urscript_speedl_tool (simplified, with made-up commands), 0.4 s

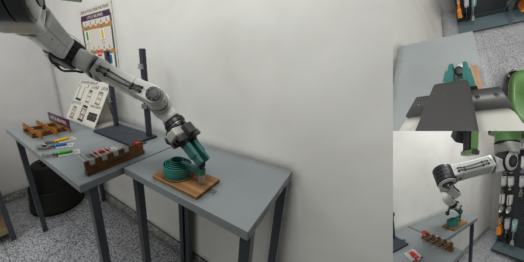R 14 286 584, 59 65 -47, -63 0 -78, 20. Base. Camera 388, 0 32 95, 100 1 0

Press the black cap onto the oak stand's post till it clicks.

speedl(in_tool([-0.005, -0.001, 0.004, 0.00, 0.00, 0.00]), a=5)
rq_move(254)
set_base([0.000, 0.000, 0.000])
